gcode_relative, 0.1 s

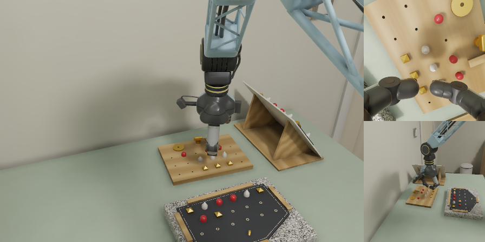R 814 -256 72, 3 -3 -100, 72 -70 4, 13, tips 0 -19 158, 30 124 157, 0 17 160, -30 125 157. Camera 204 274 640, 71 -49 -52, -57 -82 0

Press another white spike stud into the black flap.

G91 G1 X2.6 Y-2.4 Z-3.0 A0.0 B0.1 C-1.0 S13.4
